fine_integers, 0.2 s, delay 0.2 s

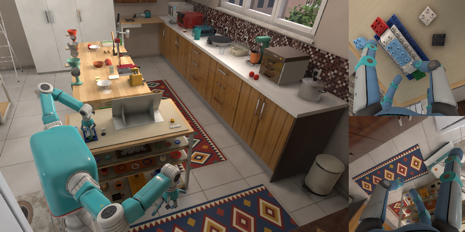R 362 -515 227, 0 0 -100, -7 100 0, 18, tips 0 -16 123, 95 0 110, 0 16 123, -96 0 108. L 283 446 90, 3 24 -97, 99 -10 0, 35, tips 0 24 122, 79 0 120, 0 -25 122, -79 0 120. Base. Camera -49 -1062 1202, 50 66 -56, 81 -58 4
36157,-51517,22704,-1102,31354,-9,1838,0,-1550,12341,9478,0,10987,0,1628,12333,-9602,0,10834,28265,44614,9044,-22031,-19842,-2733,3523,0,2384,12225,7928,0,12024,0,-2479,12250,-7939,0,12015,0,0,0

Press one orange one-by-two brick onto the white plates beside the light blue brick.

36098,-51561,22710,-1101,31362,16,1907,0,-1615,12281,9714,0,10756,0,1568,12270,-9584,0,10859,28436,48590,15627,-18668,-22777,-2179,4195,0,2736,12273,9473,0,11006,0,-2767,12352,-9487,0,11013,25,0,1
